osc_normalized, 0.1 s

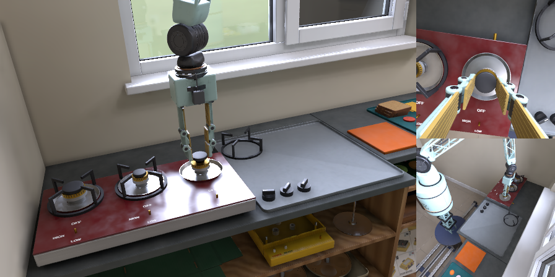R 504 -551 900, 0 0 -100, -100 0 0, 48. Base. Camera 749 416 1409, -25 -87 -43, -95 31 -7

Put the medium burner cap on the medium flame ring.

[-0.001, -0.001, -0.012, 0.000, 0.000, 0.000, 0.53, 0.000, 0.000, 0.000]
